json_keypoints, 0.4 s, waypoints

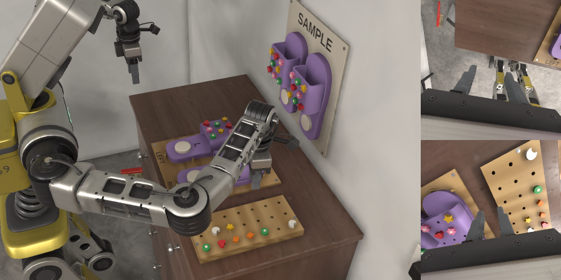R 515 -244 72, 0 0 -100, -25 -97 0, 26. L 333 252 141, 0 0 -100, -6 -100 0, 56. Base. Camera 100 -985 920, 28 71 -65, 93 -37 0
{"right": {"points": [515.2, -244.4, 191.9, 521.2, -222.0, 72.0, 509.7, -266.4, 71.9]}, "left": {"points": [333.2, 252.3, 260.7, 330.7, 214.2, 140.8, 335.2, 289.8, 140.6]}, "base": [0.0, 0.0, 0.000]}

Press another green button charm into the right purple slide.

{"right": {"points": [493.4, -356.7, 161.0, 502.6, -335.8, 41.0, 484.6, -378.0, 41.1]}, "left": {"points": [333.0, 252.3, 260.1, 330.5, 214.2, 140.2, 334.9, 289.9, 140.0]}}
